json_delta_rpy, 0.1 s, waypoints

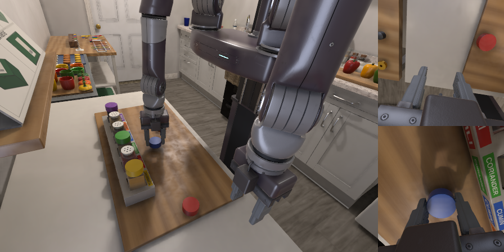R 353 2 45, 1 0 -100, 97 -23 1, 46. L 299 401 163, 0 0 -100, 0 -100 0, 47. Base. Camera 525 525 495, -43 -71 -57, -88 47 7

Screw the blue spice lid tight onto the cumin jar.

{"right": {"position": {"x": 15.9, "y": -7.5, "z": 45.5}, "rotation": {"roll": 0.1, "pitch": 0.2, "yaw": 12.6}, "grip": 0.44}, "left": {"position": {"x": -0.8, "y": -0.3, "z": 0.7}, "rotation": {"roll": -0.3, "pitch": 0.2, "yaw": -0.2}}, "base": {"forward": 0.5, "left": -0.1, "turn_left": 0.0}}
